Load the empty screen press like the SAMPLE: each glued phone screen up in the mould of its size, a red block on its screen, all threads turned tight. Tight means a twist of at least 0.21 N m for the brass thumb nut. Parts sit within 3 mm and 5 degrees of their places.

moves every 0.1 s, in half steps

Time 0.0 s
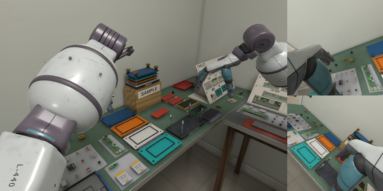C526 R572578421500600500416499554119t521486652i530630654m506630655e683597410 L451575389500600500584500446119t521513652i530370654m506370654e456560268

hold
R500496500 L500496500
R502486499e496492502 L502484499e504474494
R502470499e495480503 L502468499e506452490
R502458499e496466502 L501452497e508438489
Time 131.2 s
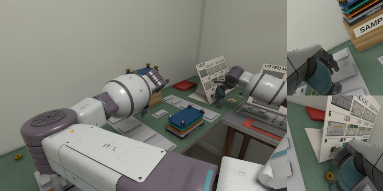C526 R626639512500600500517500598044t521526653i533590654m509590654e701607404 L486622445499600505576504436034t521469653i534415655m509415654e446564328

L401516454498476501500
L400516452498476501500
L400518452497476499500
L398518453497476499500
L400518452498474501500
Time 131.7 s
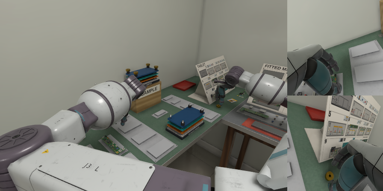C526 R626639512500600500517500598044t521526653i533590654m509590654e701607404 L462626434499600504588502452034t521469653i534415655m509415654e438565313

L400518452498474501500
L400518452497476499500
L400516452499476498500
L399516450500476500500
L399516450498476501500
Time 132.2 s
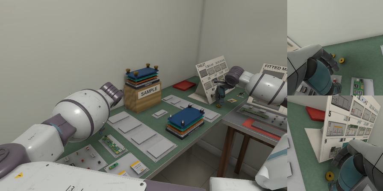C526 R626639512500600500517500598044t521526653i533590654m509590654e701607404 L435630421499600503596501473034t521469653i534415655m509415654e433566300

L400514452498476501500
L398512453498476501500
L397512451498476501500
L398512453499476498500
L398512453500476500500
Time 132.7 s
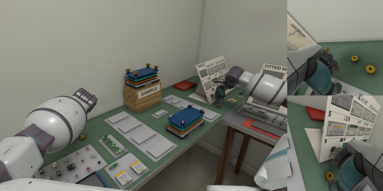C526 R626639512500600500517500598044t521526653i533590654m509590654e701607404 L405634407500600501600500497034t521469653i534415655m509415654e430567291

L398512453498478501500
L398514453498478501500
L401516454500478500500
L412520459500478500500
L427522465498482501500
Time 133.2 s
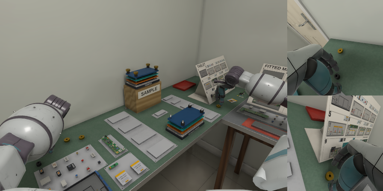C526 R626639512500600500517500598044t521526653i533590654m509590654e701607404 L380639395501600500599499517034t521469653i534415655m509415654e429567286

L449520479498488501500
L471516488499492503500
L489508496
hold
hold
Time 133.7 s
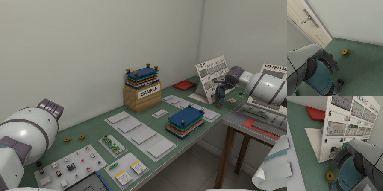C526 R626639512500600500517500598044t521526653i533590654m509590654e701607404 L374641392500600499598500522034t521469653i534415655m509415654e430569287

L500500500
L500502500
L501510497
L503520496502498499500
L503530496
L501534497
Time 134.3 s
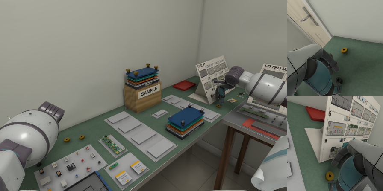C526 R626639512500600500517500598044t521526653i533590654m509590654e701607404 L375645392500600500597500523034t521469653i534415655m509415654e430570287

L502530499
L502524499
L500512500
hold
hold
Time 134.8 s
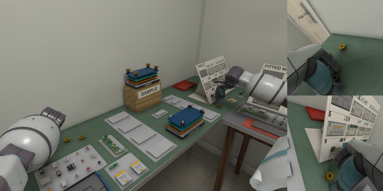C526 R626639512500600500517500598044t521526653i533590654m509590654e701607404 L375650392500600500597500523034t521469653i534415655m509415654e430572287

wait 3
L497502499
Lt500501500
hold
L500502500i499499500
hold
Lt500497500i500504500m500503500
Lt500496500m500505500
Lt500495500i500505500m500505500
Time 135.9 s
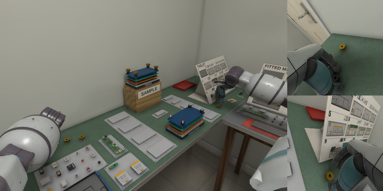C526 R626639512500600500517500598044t521526653i533590654m509590654e701607404 L375650392500600500597500523032t521468653i533416655m509417654e430572287

Lt500496500i500506500m500505500
Lt500496500i500506500m500505500
Lt500496500i500506500m500505500
L500504500t500496500i500507500m500505500
Lt500496500i500507499m500505500
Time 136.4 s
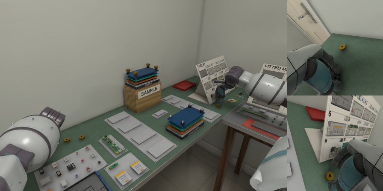C526 R626639512500600500517500598044t521526653i533590654m509590654e701607404 L375650391500600500597500523018t521463653i534423655m509425655e430572287

Lt500496500m500504500
Lt500495500
Lt500497499m500501499
L501502502t501492497i499506498m500505497
L500496500t502486495i498509497m499508496
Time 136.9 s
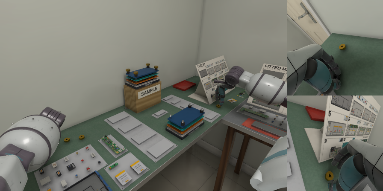C526 R626639512500600500517500598044t521526653i533590654m509590654e701607404 L375650392500600500597500523010t521459653i534428655m509428654e430572287

L500486500t502484495i498510497
L504472503500502500500
L514464506500508500500
L536464513500514500500
L564468521500520500500
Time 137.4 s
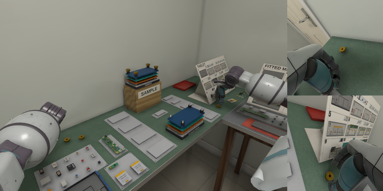C526 R626639512500600500517500598044t521526653i533590654m509590654e701607404 L378643393500600500598500517007t521457652i534429655m508431653e429570285

L585474531500524500500
L597476536500524500500
L602480538499524498500
L602482538499524498500
L602484538499524498500
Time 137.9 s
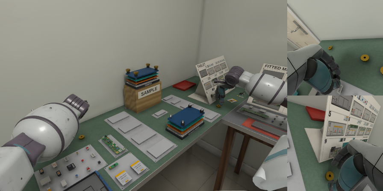C526 R626639512500600499517500598044t521526653i533590654m509590654e701607404 L403637402500600500600500496007t521458652i534429655m508431653e429568285

L602484538499524498500
L604484537499524498500
L605484539499524498500
L604484537500526500500
L602484538500526500500
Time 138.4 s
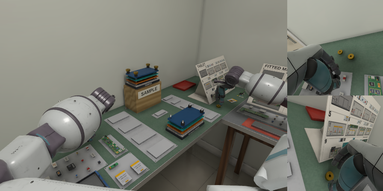C526 R626639512500600499517500598044t521526653i533590654m509590654e701607404 L431633412499600500596501473007t521458652i534429655m508431653e431567292

L602484538501526497500
L602484538501528497500
L604484537499528498500
L604484537500528500500
L602484538500528500500
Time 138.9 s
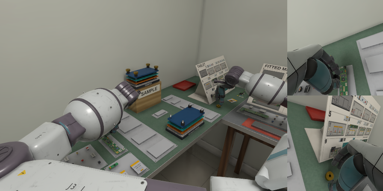C526 R626639512500600500517500598044t521526653i533590654m509590654e701607404 L458628422500600500587500450007t521458652i534429655m508431653e434566302

L602484538499528498500
L602484538499528498500
L604482537502526499500
L604482537502526499500
L602480538502526499500
